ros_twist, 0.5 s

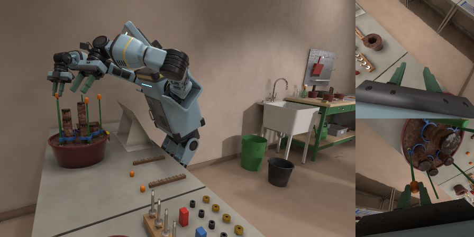R 643 -71 1131, 21 37 -90, -86 51 0, 21. L 560 363 1206, 53 37 -76, 56 -83 -1, 46. Base. Camera 607 1177 1301, -49 -83 -25, -87 50 4

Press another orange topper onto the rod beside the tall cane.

right_twist: {linear: {x: 0.000, y: 0.000, z: -0.012}, angular: {x: 0.00, y: 0.00, z: 0.00}}
right_gripper: {position: 0.000}
left_twist: {linear: {x: 0.000, y: 0.000, z: 0.000}, angular: {x: 0.00, y: 0.00, z: 0.00}}
left_gripper: {position: 0.046}
cmd_vel: {linear: {x: 0.000, y: 0.000}, angular: {z: 0.000}}
